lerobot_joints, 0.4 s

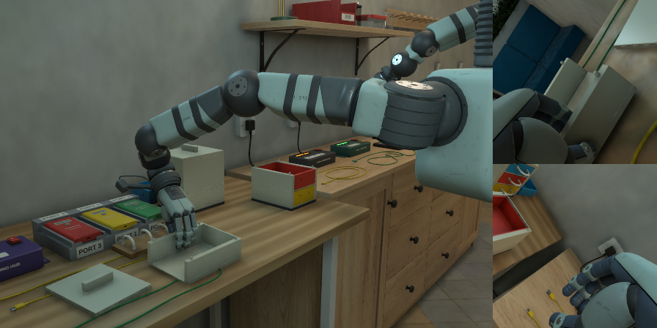R joints 157 31 28 122 22 1 -32, 509 -147 228, 15 5 -99, 91 39 15, 19, tips 13 23 104, 18 55 105, 3 55 105, -10 55 102. L joints 102 27 -28 47 -59 -92 -158, 410 480 29, -11 -2 -99, 99 4 -11, 6, tips 13 -30 104, 18 -49 105, 3 -46 106, -11 -44 102. Torso joints 678. Base. Camera -392 850 399, 81 -55 -23, -56 -83 0
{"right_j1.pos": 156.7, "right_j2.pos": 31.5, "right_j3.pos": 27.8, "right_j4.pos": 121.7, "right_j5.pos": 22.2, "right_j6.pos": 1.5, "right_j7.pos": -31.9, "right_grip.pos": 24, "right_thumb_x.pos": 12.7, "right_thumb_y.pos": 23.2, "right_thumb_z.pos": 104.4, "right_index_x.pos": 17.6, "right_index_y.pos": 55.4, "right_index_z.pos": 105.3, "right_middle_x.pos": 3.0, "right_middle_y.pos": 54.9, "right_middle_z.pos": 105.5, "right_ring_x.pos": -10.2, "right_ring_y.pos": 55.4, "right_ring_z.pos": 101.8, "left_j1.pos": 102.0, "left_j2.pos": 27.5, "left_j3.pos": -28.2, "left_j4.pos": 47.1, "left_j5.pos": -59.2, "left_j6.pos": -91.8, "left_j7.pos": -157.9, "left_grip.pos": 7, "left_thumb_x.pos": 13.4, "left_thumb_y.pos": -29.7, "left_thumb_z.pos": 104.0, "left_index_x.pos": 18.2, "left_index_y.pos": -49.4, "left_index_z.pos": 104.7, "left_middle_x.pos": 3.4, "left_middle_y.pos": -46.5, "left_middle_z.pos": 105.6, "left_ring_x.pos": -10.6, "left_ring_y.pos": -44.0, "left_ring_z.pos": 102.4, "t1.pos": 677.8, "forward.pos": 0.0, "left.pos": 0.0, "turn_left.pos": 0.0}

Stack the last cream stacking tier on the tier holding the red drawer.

{"right_j1.pos": 156.6, "right_j2.pos": 31.4, "right_j3.pos": 27.8, "right_j4.pos": 121.6, "right_j5.pos": 22.2, "right_j6.pos": 1.5, "right_j7.pos": -31.9, "right_grip.pos": 24, "right_thumb_x.pos": 12.7, "right_thumb_y.pos": 22.6, "right_thumb_z.pos": 104.4, "right_index_x.pos": 17.6, "right_index_y.pos": 55.6, "right_index_z.pos": 105.4, "right_middle_x.pos": 3.0, "right_middle_y.pos": 54.4, "right_middle_z.pos": 104.7, "right_ring_x.pos": -10.7, "right_ring_y.pos": 54.9, "right_ring_z.pos": 101.8, "left_j1.pos": 104.4, "left_j2.pos": 28.8, "left_j3.pos": -23.6, "left_j4.pos": 46.2, "left_j5.pos": -55.0, "left_j6.pos": -101.5, "left_j7.pos": -161.1, "left_grip.pos": 0, "left_thumb_x.pos": 13.6, "left_thumb_y.pos": -39.4, "left_thumb_z.pos": 100.6, "left_index_x.pos": 17.8, "left_index_y.pos": -44.6, "left_index_z.pos": 103.0, "left_middle_x.pos": 3.6, "left_middle_y.pos": -43.5, "left_middle_z.pos": 103.4, "left_ring_x.pos": -10.4, "left_ring_y.pos": -42.1, "left_ring_z.pos": 101.6, "t1.pos": 677.8, "forward.pos": 0.1, "left.pos": 0.1, "turn_left.pos": 0.0}
